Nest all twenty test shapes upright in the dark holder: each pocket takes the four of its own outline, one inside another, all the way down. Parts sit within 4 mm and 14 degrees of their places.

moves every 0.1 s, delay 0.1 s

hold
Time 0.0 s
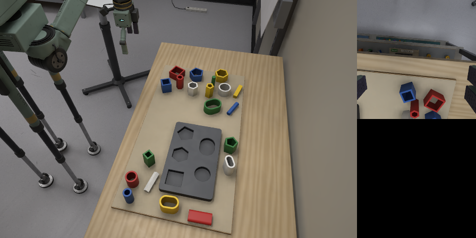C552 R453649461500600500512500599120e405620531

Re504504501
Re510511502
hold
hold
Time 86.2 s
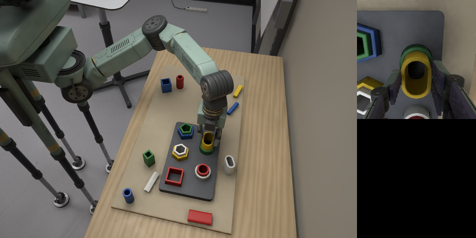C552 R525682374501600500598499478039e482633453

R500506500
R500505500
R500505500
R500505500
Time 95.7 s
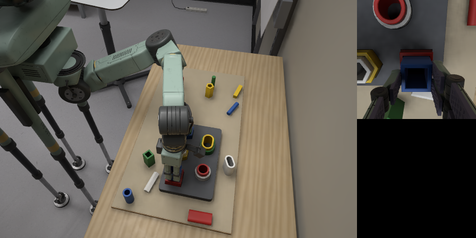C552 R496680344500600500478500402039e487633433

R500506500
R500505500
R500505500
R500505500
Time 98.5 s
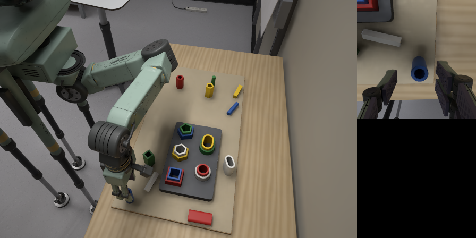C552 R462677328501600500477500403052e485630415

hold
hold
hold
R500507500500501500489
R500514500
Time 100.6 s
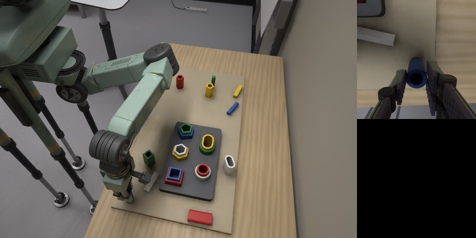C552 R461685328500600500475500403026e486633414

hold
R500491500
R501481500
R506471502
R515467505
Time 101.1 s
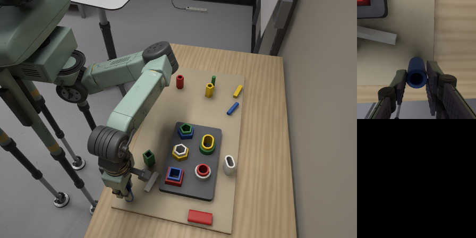C552 R461679328500600500475500403026e485632414

R528473510
R540482514e502502516
R547490517e504507517
R548495517
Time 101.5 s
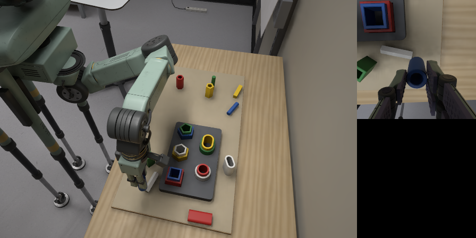C552 R475668332499600500475499403026e485629419

R549497517
R549498517
R549498517
R549497518
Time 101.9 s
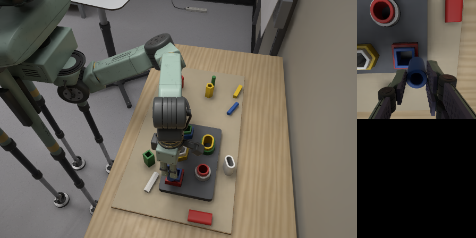C552 R500667341499600500475500403026e486632426

R547499517
R543501515
R530505510
R518507505
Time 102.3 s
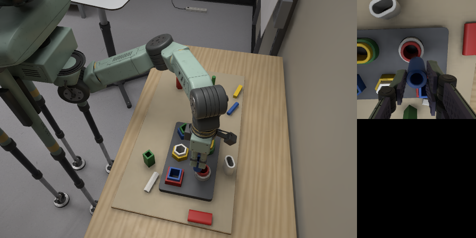C552 R518667347499600500475500403026e487634427

R509505502
hold
hold
hold
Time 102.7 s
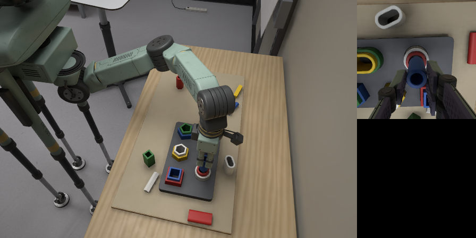C552 R520669347500600500475500403026e487635427

hold
R499502501
R499504501
R500506501
R500506500
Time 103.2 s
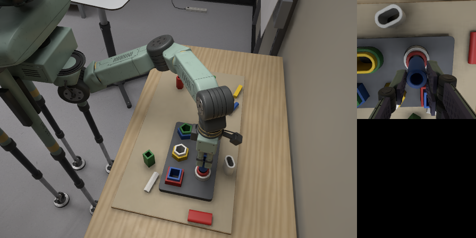C552 R520669348500600500475500403026e488635428

R500506500
R500506500
R500505500
R500505500
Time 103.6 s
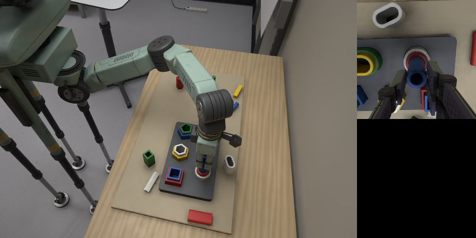C552 R520672348500600500475500403026e488636428

R500506500
R500506500
R500505500
R499505500
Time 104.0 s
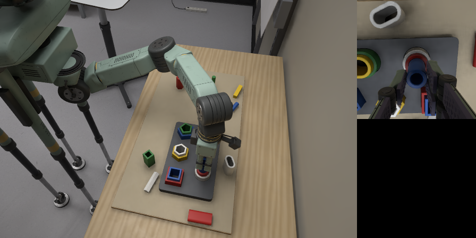C552 R520675348500600500475500403026e488638429

R499505500
R500505500
R500506500
R500506500
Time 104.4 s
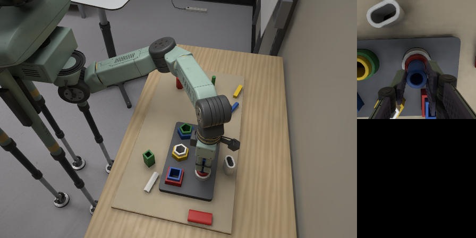C552 R520677348500600500475500403026e489639430

R500506500
R500505500
R500505500
R500506500
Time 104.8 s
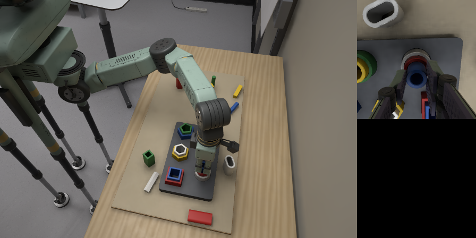C552 R520680348500600500475500403026e489640430

R500506500
R501505500
R500505500
R500504500
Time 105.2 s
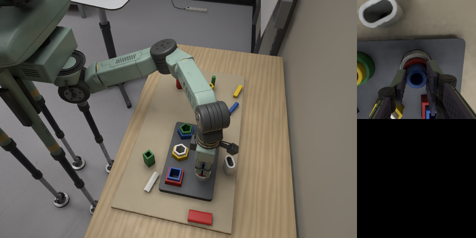C552 R520682348500600500475500403026e490641430

hold
hold
R500500500500500500513
hold
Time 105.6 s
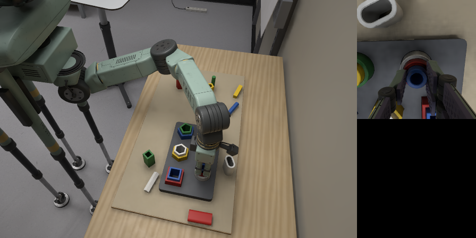C552 R520683348500600500475500403026e490641431

hold
hold
hold
hold
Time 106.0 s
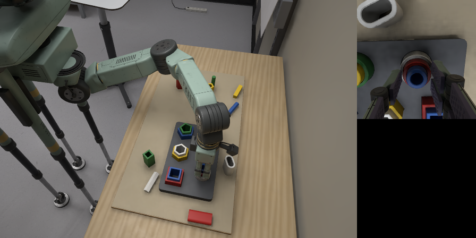C552 R520683348500600500475500403039e490641431

R500493500
R498486500500501500500
R491481502500503500500
R481482505500506500503
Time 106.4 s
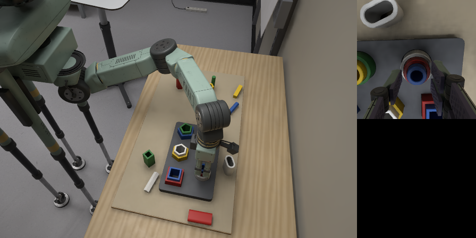C552 R519680348500600500475500403039e489640430

R469487509500512500500e498498515
R460494511500517500500
R456499512500519500500
R455501512501520501500
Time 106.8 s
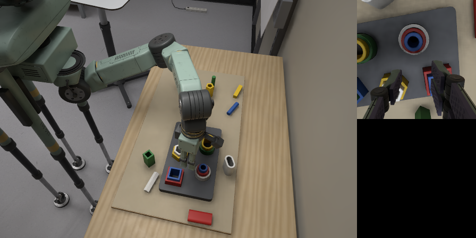C552 R507674351500600499459500409039e488638436

R454501513501521501500
R454502513500520501500
R459503511500517501500e494493514
R462506510501515501500e493490512
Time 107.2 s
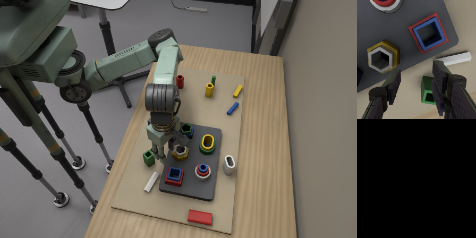C552 R487675357501600499434500425042e487639444

R473507507501509501500e497497508
R484508504500504502500e500502504
R493506501
hold
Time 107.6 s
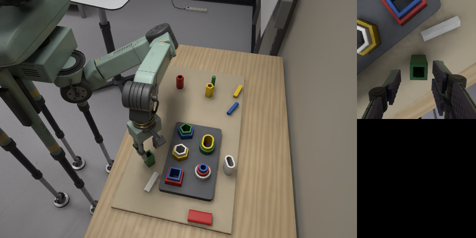C552 R475678360500600500423500436042e485637448

hold
R500500500
R500501500
R500507500500500499500
R499514500
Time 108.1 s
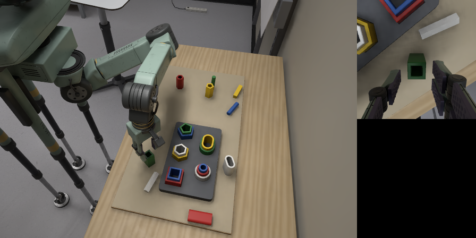C552 R475679360499600500423500436042e485637448

R499515500
R500512500
hold
R500502500
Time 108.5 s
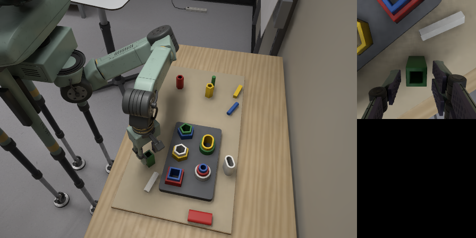C552 R474684360500600500423500436042e486639449

hold
hold
R500500500500499500477
hold
R500500500500500500500
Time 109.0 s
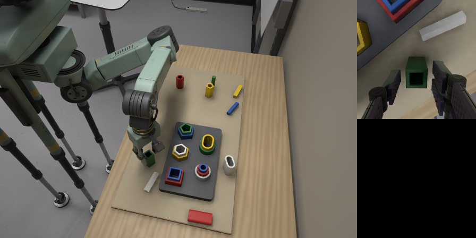C552 R474685361500600500424500436042e486639449

hold
hold
hold
hold
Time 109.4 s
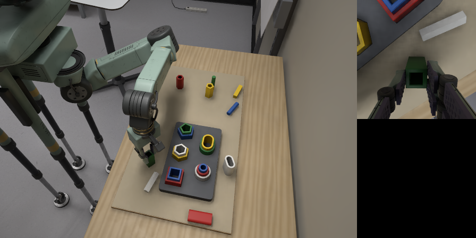C552 R474685361500600500424500436028e486639449

hold
hold
R500500500500500500490
hold
hold
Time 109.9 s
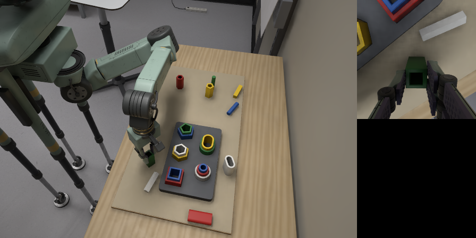C552 R474685361500600500424500436027e486639449

hold
hold
R500491500
R501483500500499500500
R504476498500495500500
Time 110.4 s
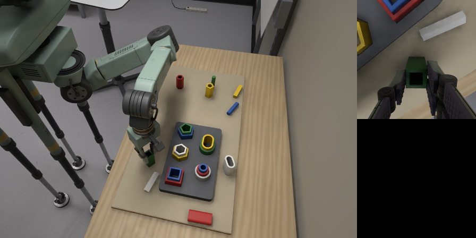C552 R475683360500600500424500436027e486639449

R508474494500489500500
R515475488500482500500
R522478484500478500500
R527484481500476500500
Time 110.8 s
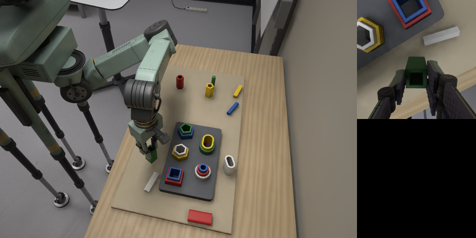C552 R478673358500600500435500424027e484632446

R529490480500475500500
R528494480500477499500
R525497482500481499500
R520501485499487499500
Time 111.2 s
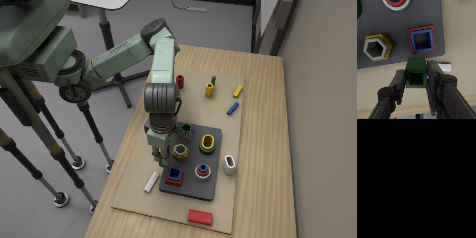C552 R490667349499600500466500406027e483626436

R515505489499493499500
R508505495
hold
hold
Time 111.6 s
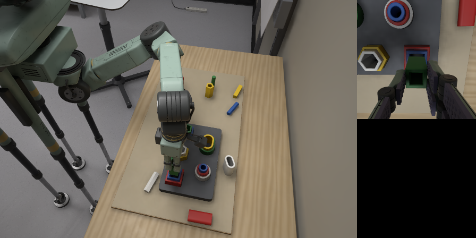C552 R497668344500600500479500402027e483626432

hold
hold
R500502500
R500504499501500500500
R500506499
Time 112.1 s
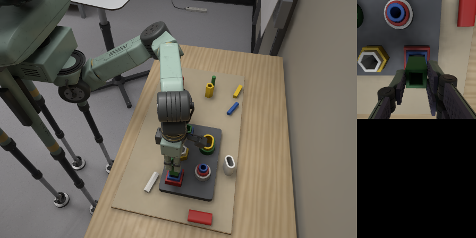C552 R497669344500600500478500402027e483626432

R499506499
R499505500
R500505501e503506501
R501506500
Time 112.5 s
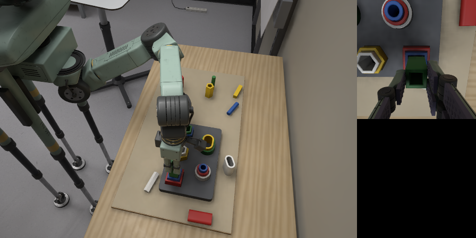C552 R496671344500600501478501402027e484627431

R500506500
R499505500
R500505500
R500506500
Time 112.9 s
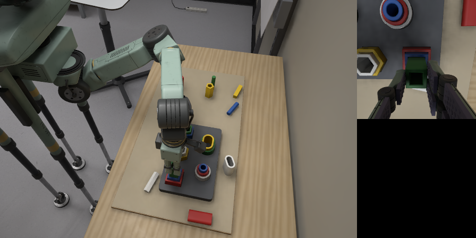C552 R496674344500600501478501402027e485629432

R500506500
R500505500
R501505500
R501506500
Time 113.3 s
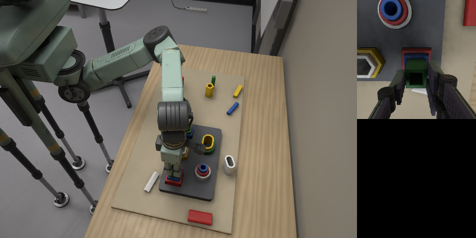C552 R496676344500600501478501402027e485630432

R500506500
R499505500
R500505500
R500506500
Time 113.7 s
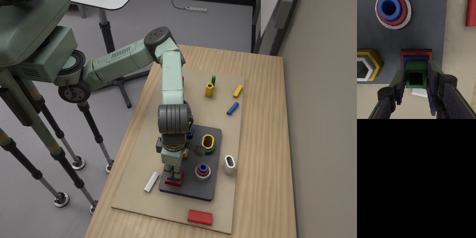C552 R497679344500600501479501402027e486631432

R500506500
R500505500
R500505500
R500506500
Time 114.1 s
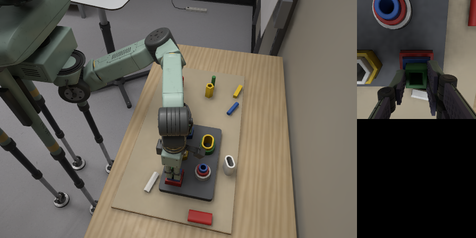C552 R497681344500600501478501402027e486632433

R500505500
hold
hold
R500500501500500500513
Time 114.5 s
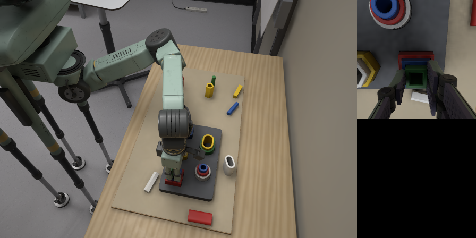C552 R497683344500600500479500402027e486633433

hold
R500500500
hold
hold
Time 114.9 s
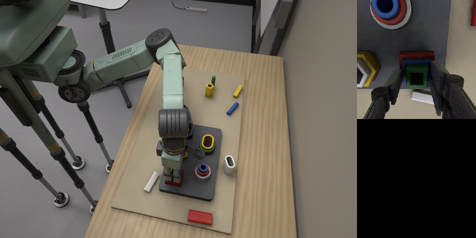C552 R497683344500600500479500402040e486633433

hold
R500492500
R502484500500501500500
R509481502500505500500
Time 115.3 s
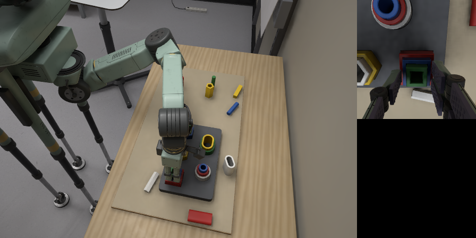C552 R497681344500600501478501402040e486632433

R517483504500510500500
R524489506500516500500
R527494506500521500500
R528498506500523500500
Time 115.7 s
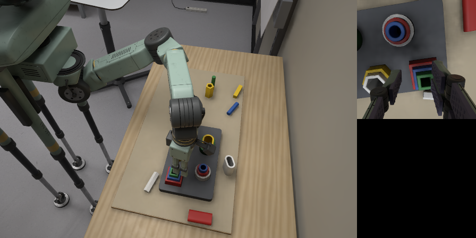C552 R505675346500600500460500408040e486631432

R528500506500524500500
R529501506500524500500
R529501507500524499500
R529501507500524499500
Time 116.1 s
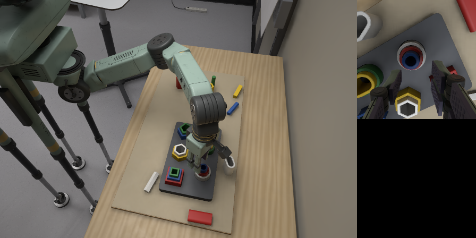C552 R518674348499600500430500428040e488635431

R529501507500524500500
R529502506500525500500
R529502506500524499500
R528503507500522499500
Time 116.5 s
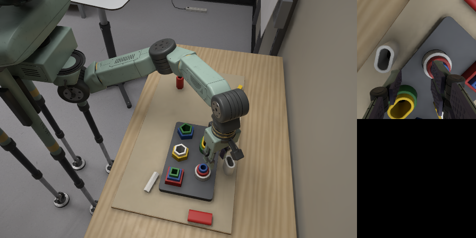C552 R530675351499600500409499459040e489638428

R527504506500519499500
R521507504500512499500
R515508503500506499500
R507505502
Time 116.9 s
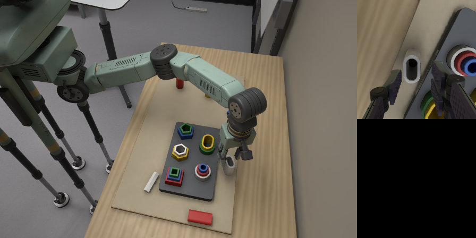C552 R541677353499600500402499481040e490641423

hold
hold
hold
R500507500
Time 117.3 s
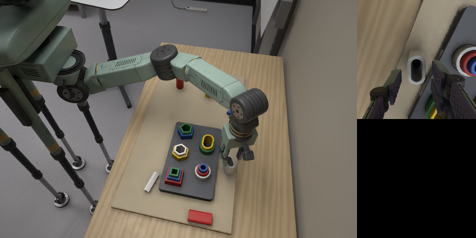C552 R542678354500600500402500482040e490641423

R500514500499500500500
R500515500
R500512500
R500506499
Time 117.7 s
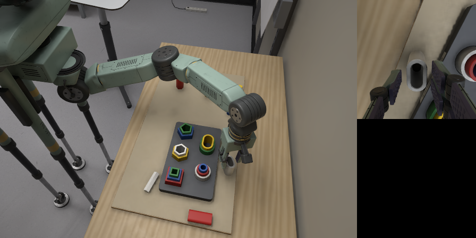C552 R542683354500600500402500482040e491644425

R500502500
hold
hold
R500500500500499500479
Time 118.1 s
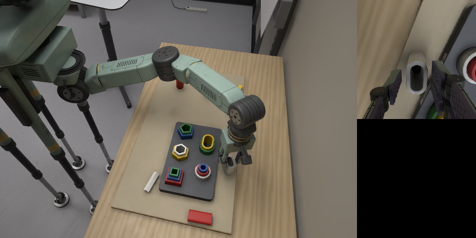C552 R542684354500600499402500482040e491645425

hold
hold
hold
hold
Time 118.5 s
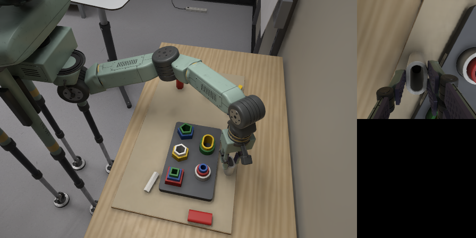C552 R542684354500600499402500481028e491645425

hold
hold
hold
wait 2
R500492500
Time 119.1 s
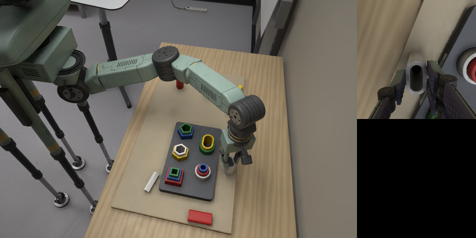C552 R542684354500600500402500481027e491645425

R499482501500501500500
R496473505500506500500
R491469511500510500500
R482472521500515500500
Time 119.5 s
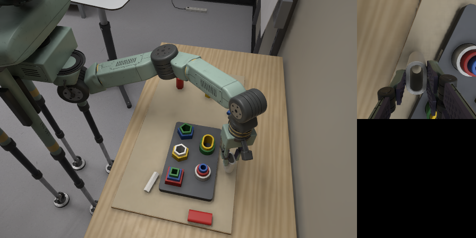C552 R541678355500600499401500485027e490641425

R474477530500519500500
R472485534500519501500
R473492532501517501500
R479500525501512501500e492498530
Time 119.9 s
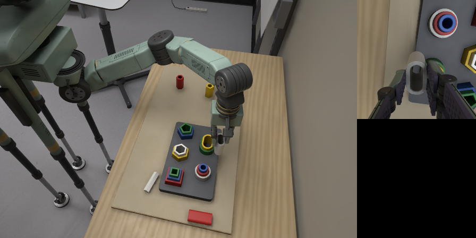C552 R532667366501600499401501510027e487637440

R487504515e492495520
R494504507e495495509
R498502502500501501500e498498503
hold
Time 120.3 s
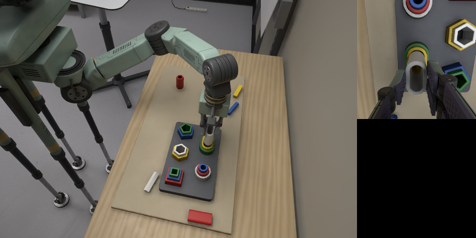C552 R525668374500600500402500521027e484635450

hold
hold
R500502500
R501505500500500499500
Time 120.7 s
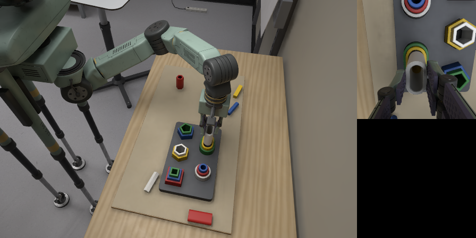C552 R525668374499600500402500522027e484635450

R501506501
R500506501
R500505500
R500506499
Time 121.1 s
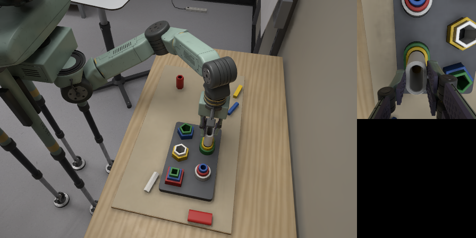C552 R526671374500600500402500522027e484636450

R500506499
R500505500
R500505500
R500506500
